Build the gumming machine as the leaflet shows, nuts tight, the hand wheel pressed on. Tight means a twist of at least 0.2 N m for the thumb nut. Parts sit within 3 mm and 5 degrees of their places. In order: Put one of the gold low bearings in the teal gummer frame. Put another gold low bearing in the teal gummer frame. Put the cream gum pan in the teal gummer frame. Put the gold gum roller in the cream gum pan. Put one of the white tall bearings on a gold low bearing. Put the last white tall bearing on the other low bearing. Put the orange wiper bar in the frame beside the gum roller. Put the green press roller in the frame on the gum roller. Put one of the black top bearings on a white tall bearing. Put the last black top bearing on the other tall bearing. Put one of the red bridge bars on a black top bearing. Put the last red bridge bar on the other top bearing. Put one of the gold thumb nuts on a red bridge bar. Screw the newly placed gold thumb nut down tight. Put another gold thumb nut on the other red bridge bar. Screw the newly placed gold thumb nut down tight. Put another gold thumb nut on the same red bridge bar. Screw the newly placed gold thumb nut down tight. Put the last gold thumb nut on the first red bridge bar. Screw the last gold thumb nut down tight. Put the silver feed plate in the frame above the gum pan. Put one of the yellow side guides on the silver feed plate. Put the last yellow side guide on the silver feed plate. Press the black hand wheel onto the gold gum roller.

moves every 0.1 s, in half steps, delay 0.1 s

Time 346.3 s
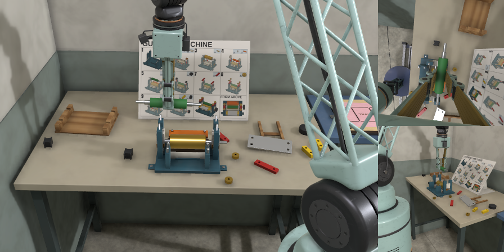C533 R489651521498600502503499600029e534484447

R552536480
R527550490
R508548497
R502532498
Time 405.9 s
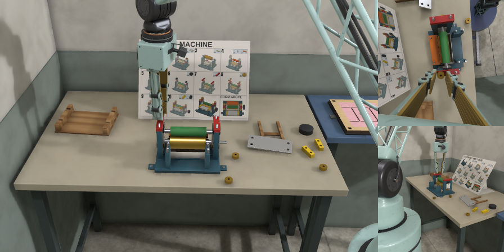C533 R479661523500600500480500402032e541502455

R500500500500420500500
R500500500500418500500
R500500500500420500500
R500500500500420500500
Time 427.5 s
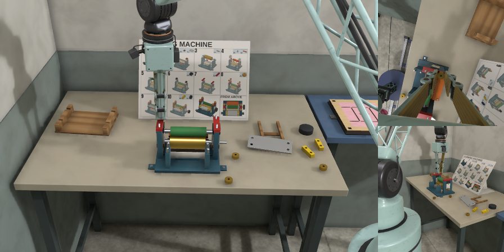C533 R479662523500600500495500600023e541502456

R500500500500576500500
R500500500500578500500
R500500500500578500500
R500500500500576500500
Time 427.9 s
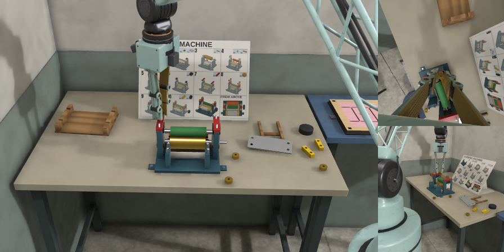C533 R479662523500600500553500585023e541502455

R500500500500576498500
R500500500500578498500
R500500500500578500500
R500500498500580500500
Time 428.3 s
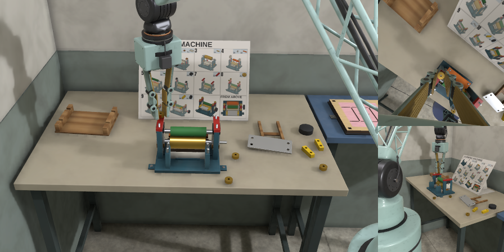C533 R479662523500600500591500540023e541502456

R500500498500580500500
R500500498500580500500
R500500500500580500500
R500500500500580500500
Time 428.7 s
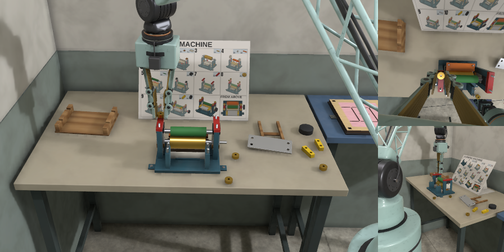C533 R479662523500600500598500480023e541502456

R498500500500582500500
R498500498500582500500
R498500500500580500500
R498500500500580500500
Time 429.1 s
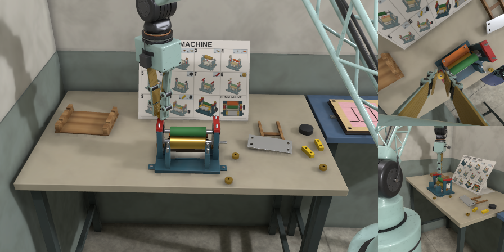C533 R479662523500600500567500426023e541502456

R498500500500580500500
R498500500500580500500
R498500500500580502500
R498500500500580502500
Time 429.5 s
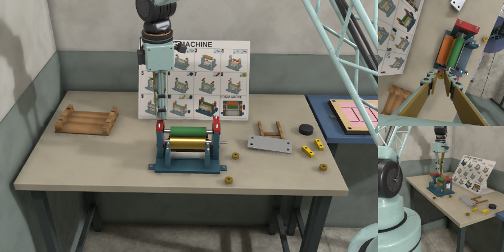C533 R479662523501600500511500401023e541503456

R498500500500580500500
R498500500500580500500
R498500500500550500510
R498500500500486502509
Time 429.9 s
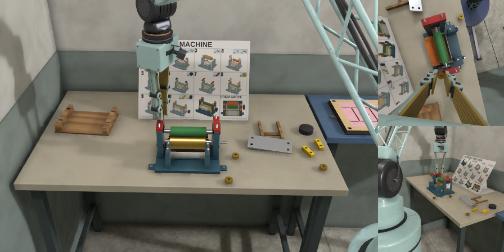C533 R479662523500600499451500413023e541503456

R498500500500436502500
R498500500500418500500
R500500500500418500500
R500500500500420500500
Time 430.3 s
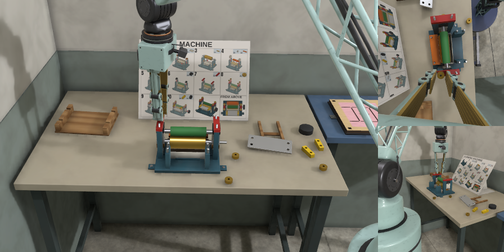C533 R479662523500600499482499402033e541503456

R500500500500422500500
R500500500500422500500
R502500500500420500500
R500500500500420500500
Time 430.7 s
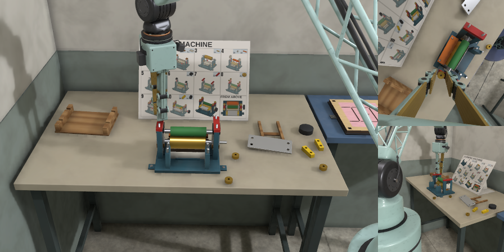C533 R479662523500600500542499409032e540503456

R500500500500422500500
R500500500500422500500
R500500500500422500500
R500500500500422500500
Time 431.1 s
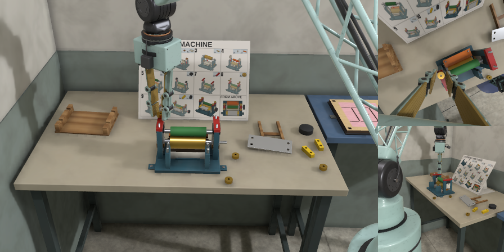C533 R479662523500600500587500450032e540503456

R500500500500422500500
R500500500500420500500
R500500500500420500500
R500500500500422500500
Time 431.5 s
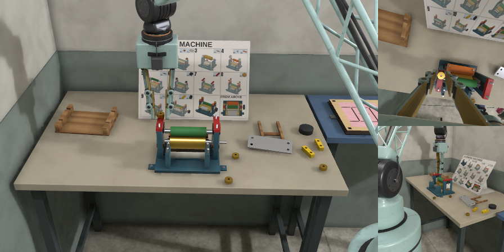C533 R479662523500600500600500510032e541502455

R500500500500422500500
R500500500500422500500
R500500500500422500500
R500500500500420500500
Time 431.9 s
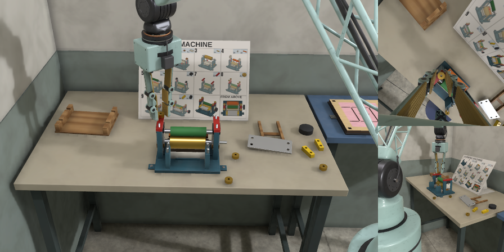C533 R479662523500600500576500565032e541502455

R500500500500422500500
R500500500500422500500
R500500500500422500500
R500500500500420500500
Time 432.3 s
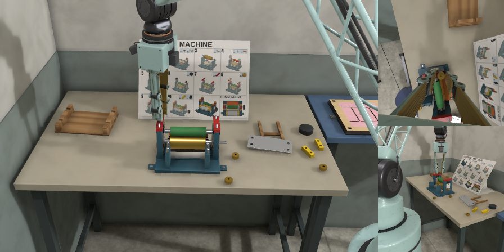C533 R479662523500600500524500597032e541502455

R500500500500420500500
R500500500500422500500
R500500500500422500500
R500500500500422500500
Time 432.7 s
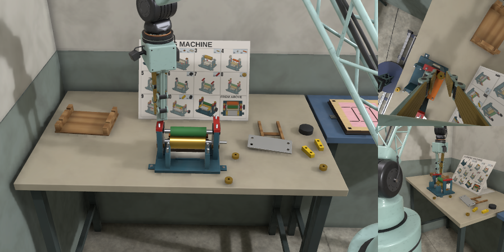C533 R479662523500600500464500593032e541502455

R500500500500422500500
R500500500500420500500
R500500500500420500500
R500500500500422500500
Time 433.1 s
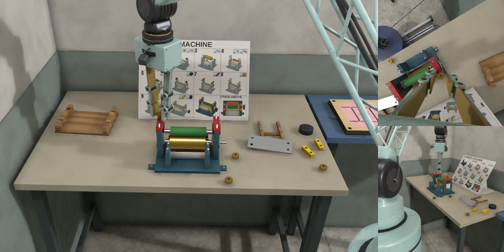C533 R479662523500600500417500555032e541502456

R500500500500422500500
R500500500500420500500
R500500500500426500500
R500500500500456500500
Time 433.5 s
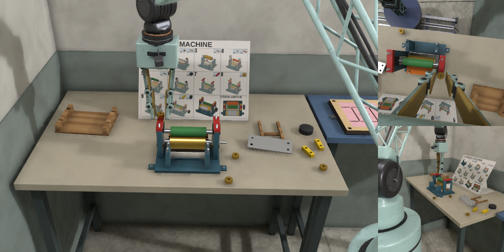C533 R479662523500600500400500497032e541503456

hold
hold
R500500500500500500480
hold
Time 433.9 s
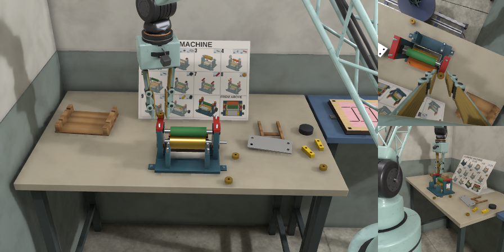C533 R479662523500600500403500477032e541503456

hold
hold
hold
hold
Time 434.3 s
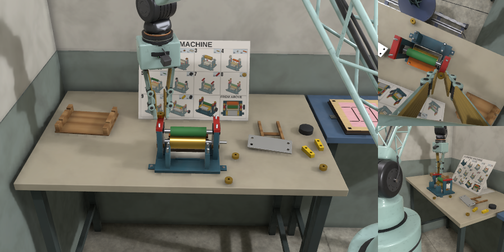C533 R479662523500600500403500477023e541503456

R500500500500506502500
R500500500500528502500
R498500500500554500500
R498500500500564500500
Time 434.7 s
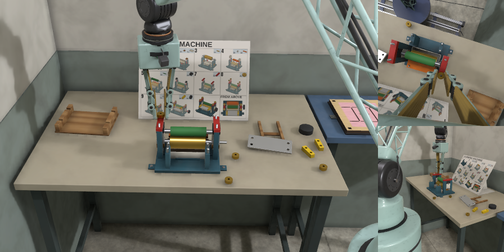C533 R479662523500600500400500492023e541502456

R498500500500566500500
R500500500500566500500
R500500500500564500500
R500500500500564500500
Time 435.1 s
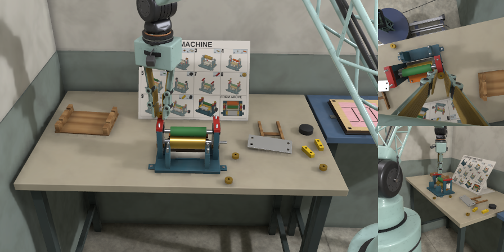C533 R479662523500600500409500542023e541502456

R498500500500566500500
R498500500500566500500
R500500500500564500500
R500500500500564500500
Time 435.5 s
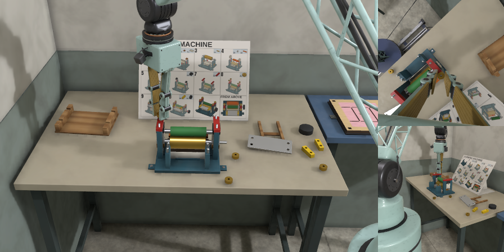C533 R479662523500600500441500581023e541502456

R500500500500566500500
R498500500500566500500
R500500500500564500500
R500500500500564500500
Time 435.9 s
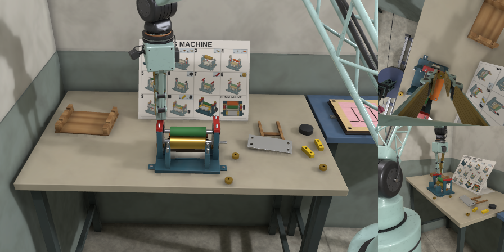C533 R479662523500600500488500599023e541502456

R500500500500566500500
R500500500500566500500
R500500500500564500500
R500500500500564500500
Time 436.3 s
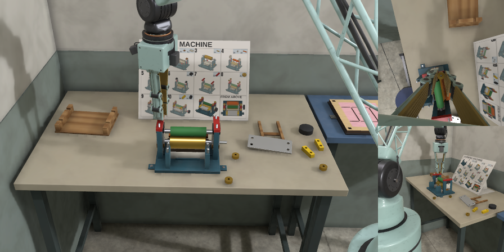C533 R479662523500600500538500593023e541502456

R500500500500566500500
R500500500500566500500
R500500500500566500500
R500500500500566500500
